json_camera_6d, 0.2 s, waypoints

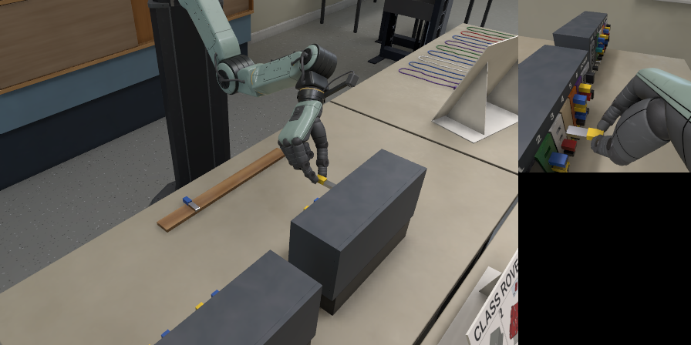R 130 3 964, 33 92 22, -76 39 -52, 1, tips 20 42 148, 22 68 150, 8 54 76, -13 51 68. Base. Camera 754, 0 -80 -60
{"arm": {"position": [0.130, 0.003, 0.964], "rotation": [0.558, -0.006, -0.830, -0.761, 0.395, -0.515], "gripper": 0.001, "thumb": [0.020, 0.042, 0.148], "index": [0.022, 0.068, 0.150], "middle": [0.008, 0.054, 0.076], "ring": [-0.013, 0.051, 0.068]}, "base": [0.000, 0.000, 0.000]}

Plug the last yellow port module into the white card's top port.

{"arm": {"position": [0.133, 0.003, 0.962], "rotation": [0.551, -0.011, -0.835, -0.766, 0.390, -0.511], "gripper": 0.000, "thumb": [0.022, 0.060, 0.142], "index": [0.024, 0.052, 0.144], "middle": [0.008, 0.054, 0.075], "ring": [-0.013, 0.050, 0.068]}, "base": [0.000, 0.000, 0.000]}
